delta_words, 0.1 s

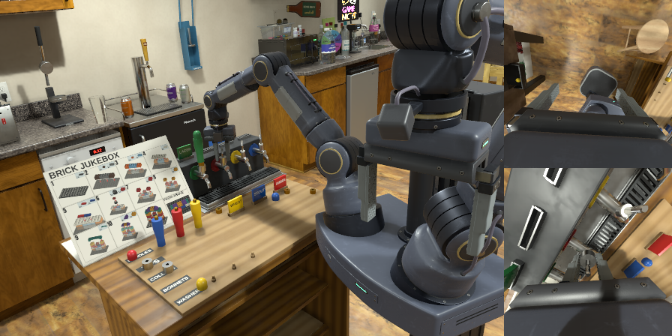R -156 529 1424, 0 100 -1, 99 0 -13, 30. L 166 246 396, 0 100 0, -73 0 69, 110. Base. Camera 674, -3 38 93, 100 8 0

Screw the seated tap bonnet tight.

R right 0 tipaway 0 open 18 L right 0 B500500500
